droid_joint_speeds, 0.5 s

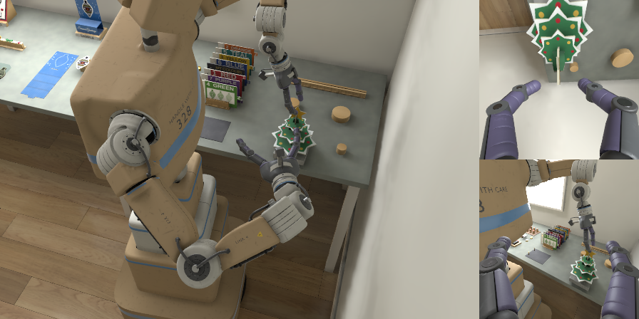R joints 55 38 -34 95 -74 49 130, 330 -89 390, -36 93 -7, 93 36 5, 126, tips 0 -74 146, 0 74 147. L joints 111 38 -110 134 -70 -19 84, 386 220 224, 41 -9 -91, 17 99 -3, 50, tips 0 34 146, 0 -33 146. Torso joints 513. Base. Camera 400 -906 1293, -11 63 -77, 98 17 0

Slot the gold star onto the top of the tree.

[0.00, 0.00, 0.00, 0.00, 0.00, 0.00, -0.01, 0.00, 0.000, 0.000, 0.000, 0.000, 0.000, 0.000, 0.47, 0.55, 0.01, 0.13, -0.09, 0.48, -0.37, 0.60, 0.000, 0.000, 0.000, 0.000, 0.000, 0.000, 0.001, 0.000, 0.000, 0.000]
